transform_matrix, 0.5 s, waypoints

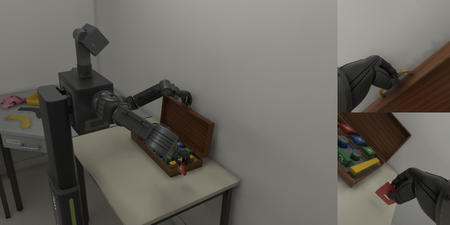R 402 -286 147, 12 1 -99, 99 9 13, 9, tips 13 30 103, 18 52 105, 4 52 104, -11 50 102, -23 50 92. L 675 33 288, 36 -1 -93, -93 4 -36, 2, tips 13 -33 104, 17 -47 105, 3 -47 105, -11 -48 102, -24 -44 92. Base. Camera -394 -1358 1048, 50 75 -42, 84 -55 2
right matrix: -0.095 0.988 0.125 0.402 0.995 0.094 0.012 -0.286 0.000 0.125 -0.992 0.147; gripper: 0.009; thumb: 0.013 0.030 0.103; index: 0.018 0.052 0.105; middle: 0.004 0.052 0.104; ring: -0.011 0.050 0.102; little: -0.023 0.050 0.092
left matrix: -0.038 -0.934 0.356 0.675 -0.999 0.036 -0.012 0.033 -0.002 -0.356 -0.934 0.288; gripper: 0.002; thumb: 0.013 -0.033 0.104; index: 0.017 -0.047 0.105; middle: 0.003 -0.047 0.105; ring: -0.011 -0.048 0.102; little: -0.024 -0.044 0.092
base: 0.000 0.000 0.000

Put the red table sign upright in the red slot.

right matrix: -0.095 0.988 0.125 0.401 0.995 0.094 0.012 -0.286 0.000 0.126 -0.992 0.148; gripper: 0.000; thumb: 0.014 0.043 0.098; index: 0.017 0.044 0.102; middle: 0.004 0.048 0.102; ring: -0.011 0.049 0.102
left matrix: -0.035 -0.933 0.357 0.676 -0.999 0.032 -0.012 0.033 0.000 -0.358 -0.934 0.290; gripper: 0.000; thumb: 0.014 -0.044 0.100; index: 0.017 -0.045 0.104; middle: 0.003 -0.045 0.104; ring: -0.011 -0.047 0.101; little: -0.023 -0.042 0.091
